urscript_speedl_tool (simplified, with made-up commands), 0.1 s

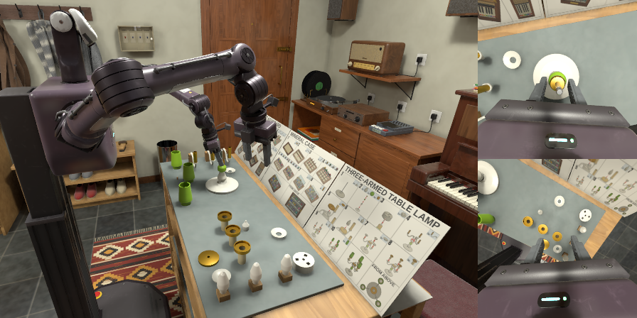R 59 345 770, 13 98 17, 80 0 -60, 54. L -75 568 1234, 34 94 3, 8 0 -100, 42. Base. Camera 714, 1 41 91, 100 -1 0

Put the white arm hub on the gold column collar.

right: speedl(in_tool([-0.015, 0.072, 0.082, 0.02, 0.01, 0.09]), a=5)
right: rq_move(52)
left: speedl(in_tool([-0.021, 0.002, -0.111, 0.00, 0.00, 0.00]), a=5)
left: rq_move(157)
set_base([0.000, 0.000, 0.00])
